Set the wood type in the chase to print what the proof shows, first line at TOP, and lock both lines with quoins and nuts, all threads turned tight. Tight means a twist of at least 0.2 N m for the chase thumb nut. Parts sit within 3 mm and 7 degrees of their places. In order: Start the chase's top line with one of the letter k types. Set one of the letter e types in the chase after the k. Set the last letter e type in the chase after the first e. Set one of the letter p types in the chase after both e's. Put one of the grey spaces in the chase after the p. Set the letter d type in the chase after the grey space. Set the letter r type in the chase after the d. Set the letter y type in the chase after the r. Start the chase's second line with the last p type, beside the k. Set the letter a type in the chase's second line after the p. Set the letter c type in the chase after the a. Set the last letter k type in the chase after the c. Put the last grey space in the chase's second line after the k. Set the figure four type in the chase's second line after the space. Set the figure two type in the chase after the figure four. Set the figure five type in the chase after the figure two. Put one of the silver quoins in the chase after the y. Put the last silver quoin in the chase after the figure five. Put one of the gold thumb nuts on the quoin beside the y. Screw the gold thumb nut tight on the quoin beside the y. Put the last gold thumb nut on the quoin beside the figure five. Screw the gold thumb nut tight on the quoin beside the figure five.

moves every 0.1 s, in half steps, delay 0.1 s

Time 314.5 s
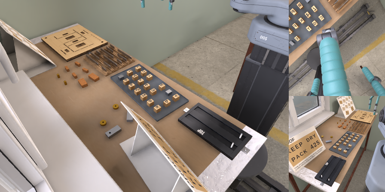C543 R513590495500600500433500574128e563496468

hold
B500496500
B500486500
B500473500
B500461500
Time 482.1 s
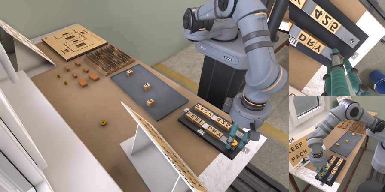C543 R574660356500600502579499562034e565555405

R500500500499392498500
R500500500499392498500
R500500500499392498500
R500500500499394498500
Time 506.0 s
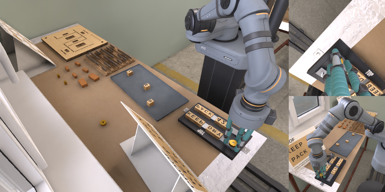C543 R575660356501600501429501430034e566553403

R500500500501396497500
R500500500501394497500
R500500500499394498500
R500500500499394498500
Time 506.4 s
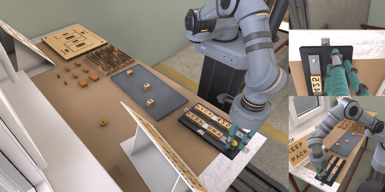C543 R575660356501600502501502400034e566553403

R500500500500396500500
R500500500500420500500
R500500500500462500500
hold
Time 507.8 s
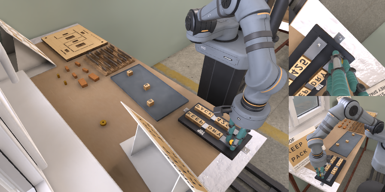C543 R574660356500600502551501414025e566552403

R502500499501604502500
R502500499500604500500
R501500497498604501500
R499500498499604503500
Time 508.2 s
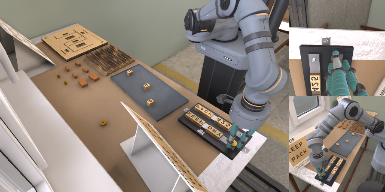C543 R575660356500600502485502401024e566553403

R499500498501604502500
R499500498501602502500
R500500500501604502500
R500500500501606502500
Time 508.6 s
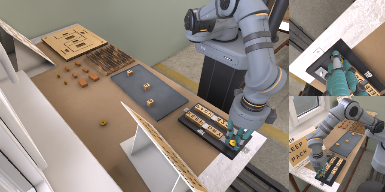C543 R575660356501600502419502441024e566553403

R500500500501604502500
R500500500501604504500
R500500500501604504500
R500500500501604502500
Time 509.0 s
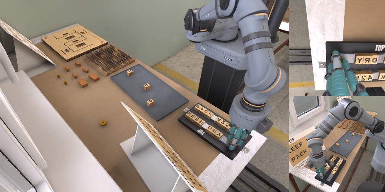C543 R575660356501600502401500517024e566554404

R500500500501602502500
R500500500501602502500e498506505
R500500500501604504500
R501500502499604504500
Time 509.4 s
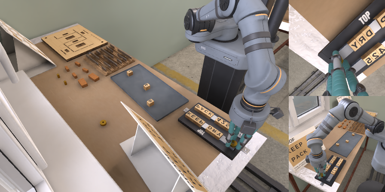C543 R575660356501600502443499582024e565554404

R501500502499604504500
R501500502501602502500
R501500502501604502500
R503500501501606502500
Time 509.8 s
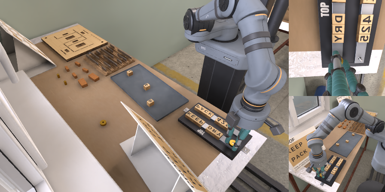C543 R574661356501600501518499598024e566554404

R503500501501606502500
R503500501501582502500e499508504
R503500501503542501500
hold
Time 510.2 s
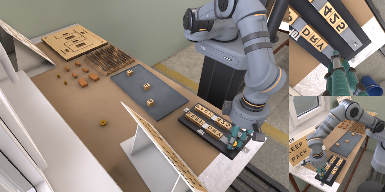C543 R574661356500600501578499563025e565555405

hold
R502500499500502500517
hold
hold
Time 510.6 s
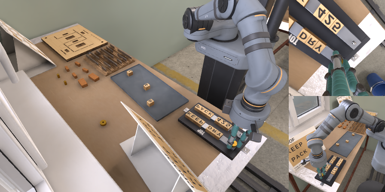C543 R574661356500600502581499558025e565556405

hold
hold
hold
R498496501
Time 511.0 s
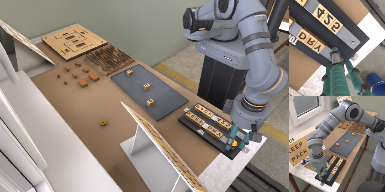C543 R575661356500600502581499558042e566556405

R491474510499494498500
R479456523499488498500
R455462546500476500500
R434482565500466500495
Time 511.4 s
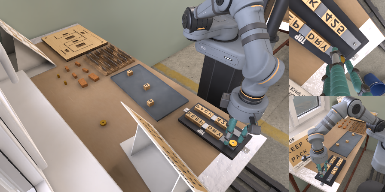C543 R569654361500600501575499566042e562550411

R422494571500464500500
R415498570502462499500
R415500565502462499500
R413502560502464499500
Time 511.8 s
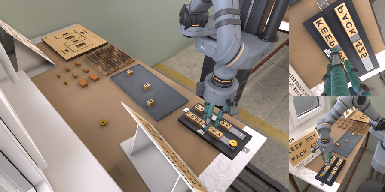C543 R553653375500600501556499583037e554545421

R410500556502464499500
R404500552500462500500
R402500547500462500500
R402500540500462500500
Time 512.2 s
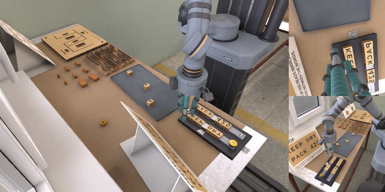C543 R533653387501600500530499595037e543542431

R399500533500462500500
R397500527501462502500
R395500521501462502500
R395500515500464500500
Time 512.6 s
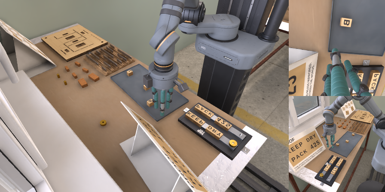C543 R510653393501600500502500600037e531542436

R395500509500464500500
R393502503501462502500
R392500497501462502500
R393500492499462503500
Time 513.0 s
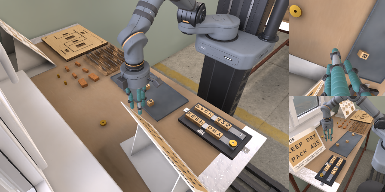C543 R486653395501600501473500596037e518548436

R393500486499462503500
R396502483499462503500
R400508477499464503500
R411516477499468503500
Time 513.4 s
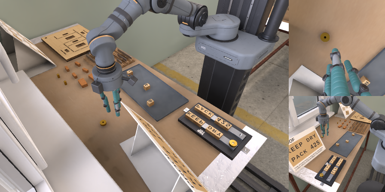C543 R463653392501600500447500585037e505559431

R440530482499476503500
R468540488499484503500
R487526494
hold
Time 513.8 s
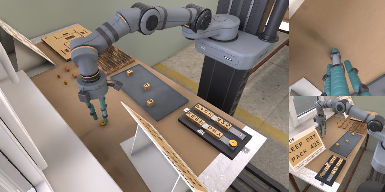C543 R452660389501600500434501575037e497576425

R499500498501500502500
hold
hold
R504504494500488500500
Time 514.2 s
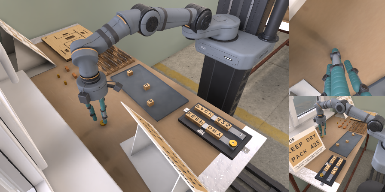C543 R452660389500600500434500575037e498576425

R507510491500480500500
R505520492500486500500
R501524496
R499522498
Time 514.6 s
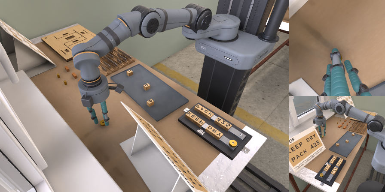C543 R453663388500600500427500568037e498577424

R500516500
R500508500
hold
hold
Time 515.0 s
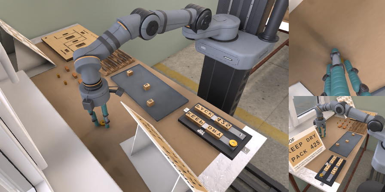C543 R453666388500600500427500568037e498579423

R500500500500500500486
hold
hold
hold
hold
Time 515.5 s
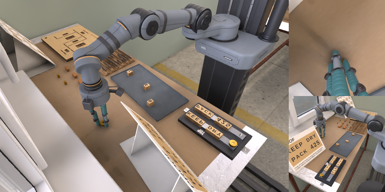C543 R453666388500600500427500568025e498579423

hold
R500494500500498500490
R503468501500496500490
R508442504499492498490
R535432508499482498500e519440523
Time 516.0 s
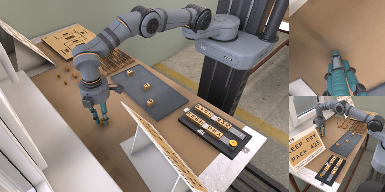C543 R453661388500600500425500567025e498577424

R566440516501474496500
R587460521500470494500
R601482520500468494500
R608498516500468494500
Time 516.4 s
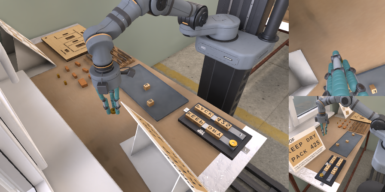C543 R468650391502600499414502550024e505561430

R607500514499470492500
R606500510499470492500
R606502506500468494500
R604502500500468494500
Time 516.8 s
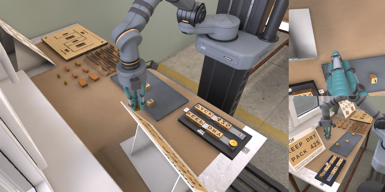C543 R491650393505600499404506529024e516549436

R607500497498470494500
R606500493497470492500
R605500489497470492500
R603500484498468494500
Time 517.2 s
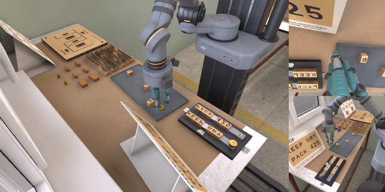C543 R515650393509600499401509505024e528543437

R603500479498468494500
R602500475498470494500
R601500474496470495500e545504488
R600500470495470493500e542504480
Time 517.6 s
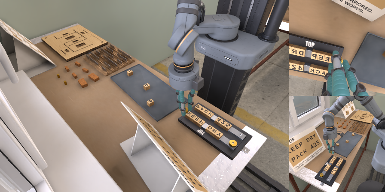C543 R537650388512599500403512481024e538541434

R598500466495470493500e541504472
R596500459493470494500
R595500457494470496500
R594498455494470496500
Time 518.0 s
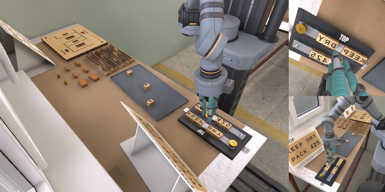C543 R559651380516599499410515458024e548542429

R593500451493470494500
R587504451493472494500
R575510455494474496500
R550522469495482498500
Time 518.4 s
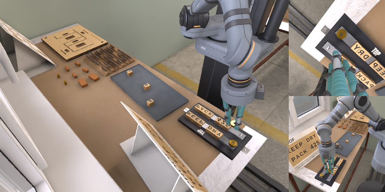C543 R579651370520598500422515439024e557545420

R527532481495490498500
R510522492497496497500
hold
hold
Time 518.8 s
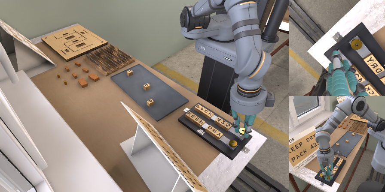C543 R585656366521598499427515433024e562549414

hold
R497504499
R496510499502498499500
R496510499
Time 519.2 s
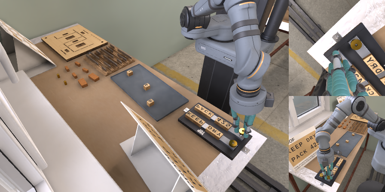C543 R585657366521598499427515433024e561549414

R500506500
hold
R504502501
R504502499
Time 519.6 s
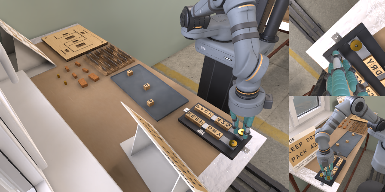C543 R585658366521598500428516433024e561550413

R504502499
R504504499502500512500
R502504499502500523500
R502502499501500519500
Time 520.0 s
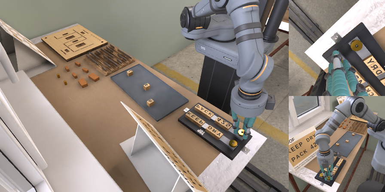C543 R585659366516599501427512433024e563551413

hold
R499498498
hold
R500500500501500502500
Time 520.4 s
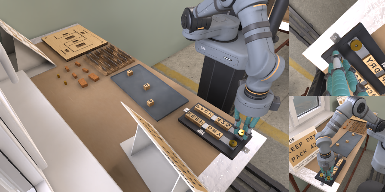C543 R585659366510599501426508433024e567550412

R500502500502500510500
R502502499502500516500
R499504498501500515500
R500504500500508506500
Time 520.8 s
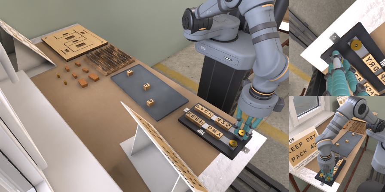C543 R586659366502600502426503433024e570550411

R499502498500542500500
R499502498500580500500
R499502498501598502500e496510506
R499502498501602502500
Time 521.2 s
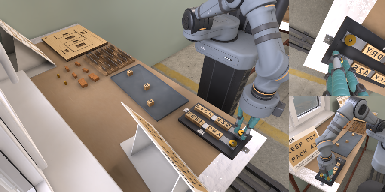C543 R586659366501600502405502468024e571551411

R497502499501602502500
R497502499501602504500
R497502499501602504500
R497502499501602504500
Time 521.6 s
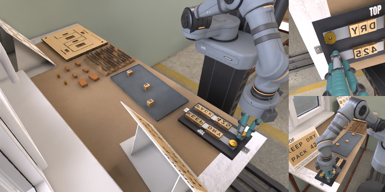C543 R586659366501600502410500544024e570552412

R497500499501602502500
R497500499501602504500
R497500499501602504500
R497500499501602504500e498508505
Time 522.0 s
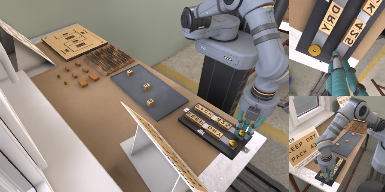C543 R586659366501600502467498595024e570552412

R497500499501602504500
R497500499501602504500
R497500499501602504500
R497500499501602504500
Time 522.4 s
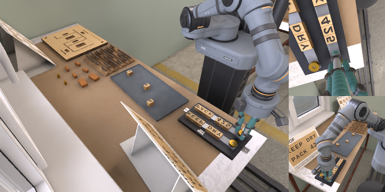C543 R586659366502600502543497590024e570554413

R497500499501602504500
R498498501501594504500
R498498501501558502500
R498498501501522502500
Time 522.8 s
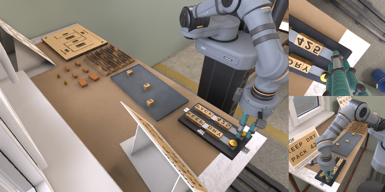C543 R586659366502600502592498540024e570555413

hold
hold
R498498501501498502510
hold
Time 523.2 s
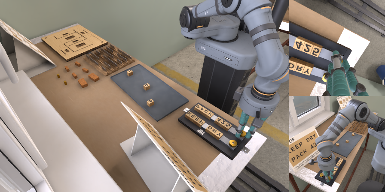C543 R586659366501600502593498536024e570555413

R498500501
hold
R500500500502494499500
R500500500499456498500
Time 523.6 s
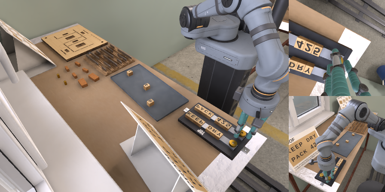C543 R585659366501600503592498538035e570555413

R500500500499416498500
R501500502499398498500e500500500
R502500499499396496500
R500500500499394496500
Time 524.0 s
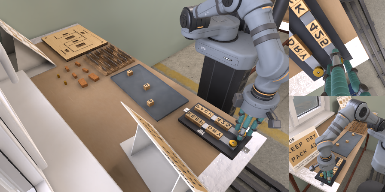C543 R586659366501600502553498584035e570554413

R500500500499394498500
R502500499499396498500
R500500500499396498500
R500500500499394498500
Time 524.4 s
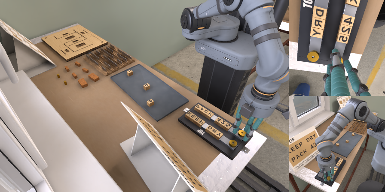C543 R586659366501600502477498597035e570553412

R500500500499394498500
R500500500499394498500
R500500500501396497500e499502498
R500500500501396497500
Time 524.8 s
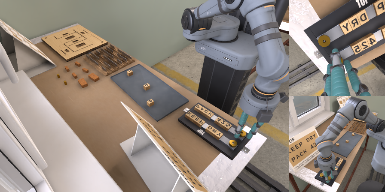C543 R586659366501600502413500550035e571552411

R500500500499396496500
R500500500499394496500
R500500500499396498500
R500500500499396498500
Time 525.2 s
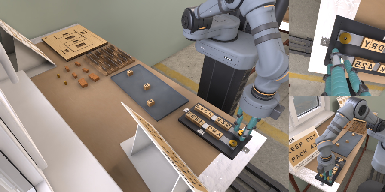C543 R586659366501600502407502463035e571551411

R500500500499396498500
R500500500499396498500
R500500500499396498500
R502500499499396498500e501502502
